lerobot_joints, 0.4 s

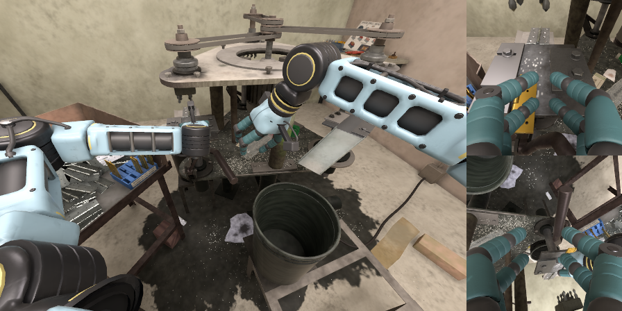R joints 108 -3 -87 66 109 -73 -70, 474 179 298, 9 44 -89, -78 58 21, 39, tips 19 -28 131, 19 28 131, -19 28 131, -19 -28 131. L joints 110 74 -116 124 -156 87 9, 541 421 233, 68 61 -41, 67 -75 0, 12, tips 18 14 131, 19 -14 131, -19 -14 131, -19 14 131. Torso joints 518. Base. Head 29 40. Camera 128 43 572, 67 36 -65, 48 -88 0
{"right_j1.pos": 108.4, "right_j2.pos": -3.0, "right_j3.pos": -86.6, "right_j4.pos": 66.1, "right_j5.pos": 109.4, "right_j6.pos": -72.7, "right_j7.pos": -70.0, "right_grip.pos": 35, "right_thumb_x.pos": 18.6, "right_thumb_y.pos": -28.0, "right_thumb_z.pos": 131.1, "right_index_x.pos": 18.6, "right_index_y.pos": 27.7, "right_index_z.pos": 131.1, "right_middle_x.pos": -18.6, "right_middle_y.pos": 27.7, "right_middle_z.pos": 131.1, "right_ring_x.pos": -18.6, "right_ring_y.pos": -27.7, "right_ring_z.pos": 131.1, "left_j1.pos": 109.8, "left_j2.pos": 73.7, "left_j3.pos": -116.5, "left_j4.pos": 123.8, "left_j5.pos": -155.7, "left_j6.pos": 86.9, "left_j7.pos": 8.5, "left_grip.pos": 10, "left_thumb_x.pos": 18.4, "left_thumb_y.pos": 13.8, "left_thumb_z.pos": 130.8, "left_index_x.pos": 18.6, "left_index_y.pos": -14.1, "left_index_z.pos": 131.0, "left_middle_x.pos": -18.6, "left_middle_y.pos": -13.9, "left_middle_z.pos": 131.2, "left_ring_x.pos": -18.6, "left_ring_y.pos": 13.9, "left_ring_z.pos": 131.1, "t1.pos": 517.8, "forward.pos": 0.0, "left.pos": 0.0, "turn_left.pos": 0.0, "pan.pos": 28.6, "tilt.pos": 40.2}

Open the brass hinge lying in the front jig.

{"right_j1.pos": 108.4, "right_j2.pos": -3.0, "right_j3.pos": -86.6, "right_j4.pos": 66.2, "right_j5.pos": 109.4, "right_j6.pos": -72.7, "right_j7.pos": -69.9, "right_grip.pos": 36, "right_thumb_x.pos": 18.6, "right_thumb_y.pos": -27.9, "right_thumb_z.pos": 131.2, "right_index_x.pos": 18.6, "right_index_y.pos": 28.2, "right_index_z.pos": 131.3, "right_middle_x.pos": -18.6, "right_middle_y.pos": 28.2, "right_middle_z.pos": 131.3, "right_ring_x.pos": -18.6, "right_ring_y.pos": -28.2, "right_ring_z.pos": 131.3, "left_j1.pos": 106.7, "left_j2.pos": 69.0, "left_j3.pos": -116.3, "left_j4.pos": 117.1, "left_j5.pos": -156.4, "left_j6.pos": 83.5, "left_j7.pos": 10.5, "left_grip.pos": 11, "left_thumb_x.pos": 18.4, "left_thumb_y.pos": 14.0, "left_thumb_z.pos": 130.9, "left_index_x.pos": 18.6, "left_index_y.pos": -14.5, "left_index_z.pos": 131.3, "left_middle_x.pos": -18.6, "left_middle_y.pos": -13.8, "left_middle_z.pos": 131.5, "left_ring_x.pos": -18.6, "left_ring_y.pos": 14.3, "left_ring_z.pos": 131.2, "t1.pos": 517.8, "forward.pos": -0.1, "left.pos": -0.1, "turn_left.pos": 0.0, "pan.pos": 28.6, "tilt.pos": 40.2}
